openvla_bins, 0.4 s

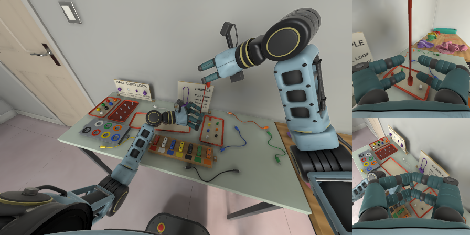R 100 -151 407, -47 -1 88, 80 -42 42, 0, tips 19 -3 110, 19 6 111, -19 5 110, -19 -5 111. L 124 -14 533, 98 -9 15, 17 70 -69, 21, tips 19 18 109, 19 -19 109, -19 -19 109, -19 18 109. Base. Camera 515, 0 -70 -71

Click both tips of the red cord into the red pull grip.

128 128 128 128 128 128 0 128 128 128 128 128 128 128 128 128 128 128 128 128 128 128 128 128 128 47 128 128 128 128 128 128 128 128 128 128 128 128 128 128 128
